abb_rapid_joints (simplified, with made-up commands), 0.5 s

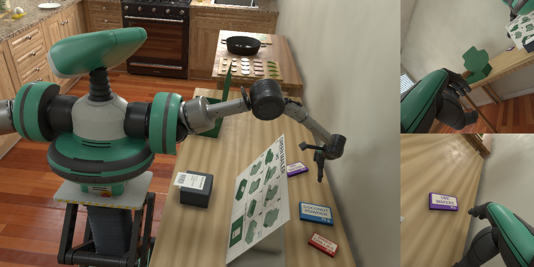R joints 7 118 -79 68 37 45 73, 210 -774 125, 1 -9 -100, 99 -10 2, 96, tips 15 -16 121, 21 108 123, 4 110 123, -13 112 119, -28 108 100. L joints 99 120 -116 111 164 -70 -108, 287 358 168, 27 -59 -76, -31 69 -65, 39, tips 15 -20 124, 21 -74 125, 4 -74 125, -13 -74 121, -27 -77 110. Torso joints 269. Base. Camera -782 -350 935, 82 4 -57, 9 -99 5
T_ROB_R: MoveAbsJ [6.7,118.2,-78.7,68.2,37.4,44.9,72.9], v10, fine, tool0;
T_ROB_R: g_MoveTo 96.0;
T_ROB_R: Set_thumb [15.3,-16.3,120.5];
T_ROB_R: Set_index [20.6,108.0,123.2];
T_ROB_R: Set_middle [3.8,110.5,122.7];
T_ROB_R: Set_ring [-12.7,111.7,118.8];
T_ROB_R: Set_little [-28.3,108.2,99.7];
T_ROB_L: MoveAbsJ [98.9,119.8,-115.9,110.8,163.9,-69.5,-108.1], v10, fine, tool0;
T_ROB_L: g_MoveTo 38.5;
T_ROB_L: Set_thumb [15.0,-20.3,124.3];
T_ROB_L: Set_index [21.1,-73.6,125.0];
T_ROB_L: Set_middle [3.9,-73.9,125.3];
T_ROB_L: Set_ring [-12.6,-74.2,121.5];
T_ROB_L: Set_little [-27.2,-76.6,109.7];
Set_torso [269.1];
Set_base [0.0,0.0,0.0];

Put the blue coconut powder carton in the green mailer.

T_ROB_R: MoveAbsJ [19.8,116.2,-104.0,67.8,46.9,53.9,56.9], v300, fine, tool0;
T_ROB_R: Set_thumb [15.2,-17.1,120.4];
T_ROB_R: Set_index [21.0,112.2,120.8];
T_ROB_R: Set_middle [3.7,110.6,122.6];
T_ROB_R: Set_little [-28.5,109.0,99.1];
T_ROB_L: g_MoveTo 38.7;
T_ROB_L: Set_thumb [15.2,-20.7,124.3];
T_ROB_L: Set_index [21.1,-73.7,124.9];
T_ROB_L: Set_middle [3.9,-73.6,125.2];
T_ROB_L: Set_ring [-12.6,-74.0,121.5];
T_ROB_L: Set_little [-27.3,-76.3,109.7];
Set_base [0.1,0.1,0.0];
